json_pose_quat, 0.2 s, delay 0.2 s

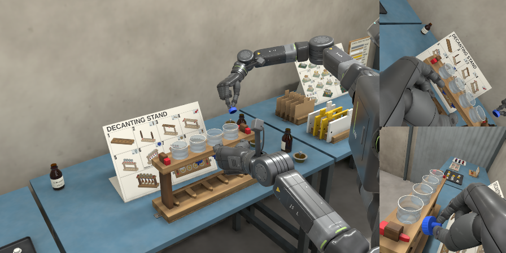R 481 -314 296, -8 51 -86, 66 67 34, 0, tips 15 38 123, 16 56 125, 7 45 63, -10 42 56, -22 42 51. L 433 127 374, 5 -98 -21, -97 -9 21, 30, tips 15 -16 124, 15 -78 126, 7 -44 74, -10 -40 66, -22 -39 59. Base. Camera 339 1061 910, 20 -87 -45, -98 -20 -4
{"right": {"position": [0.481, -0.314, 0.296], "rotation": [0.128, -0.330, -0.906, -0.233], "gripper": 0.000, "thumb": [0.015, 0.038, 0.123], "index": [0.016, 0.056, 0.125], "middle": [0.007, 0.045, 0.063], "ring": [-0.010, 0.042, 0.056], "little": [-0.022, 0.042, 0.051]}, "left": {"position": [0.433, 0.127, 0.374], "rotation": [0.480, 0.617, -0.473, 0.406], "gripper": 0.030, "thumb": [0.015, -0.016, 0.124], "index": [0.015, -0.078, 0.126], "middle": [0.007, -0.044, 0.074], "ring": [-0.010, -0.040, 0.066], "little": [-0.022, -0.039, 0.059]}, "base": [0.000, 0.000, 0.000]}

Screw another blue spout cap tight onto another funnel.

{"right": {"position": [0.473, -0.264, 0.364], "rotation": [0.238, -0.379, -0.839, -0.308], "thumb": [0.016, 0.047, 0.120], "index": [0.018, 0.047, 0.121], "ring": [-0.010, 0.041, 0.057], "little": [-0.021, 0.042, 0.051]}, "left": {"position": [0.432, 0.099, 0.382], "rotation": [0.553, 0.573, -0.395, 0.459], "thumb": [0.015, -0.015, 0.124], "index": [0.016, -0.079, 0.126], "little": [-0.021, -0.039, 0.059]}}
